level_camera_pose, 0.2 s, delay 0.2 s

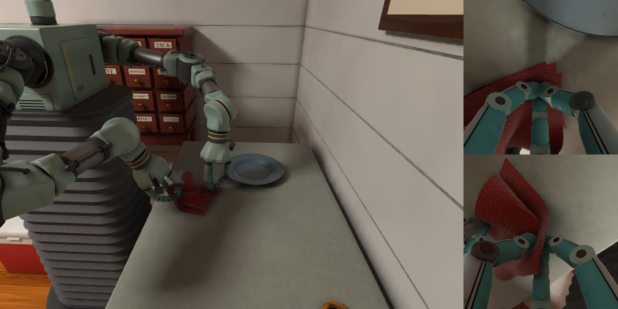R -168 458 616, 36 89 29, -93 34 10, 0, tips 0 -13 147, 5 2 147, -5 4 147. L -56 480 691, -10 98 -17, 99 9 -5, 0, tips 0 4 147, 4 -5 148, -5 -4 149. Camera 500, 0 47 88, 100 -1 0
R458614404536589529407534510000t500500500i500500500m500500500 L486620423490598483599509495000t500500500i500500500m500500500

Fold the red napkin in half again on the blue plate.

R457616404539589525408534520037t500528482i467481469m534480468 L486620423490598483599509496049t500471480i465523466m536522465
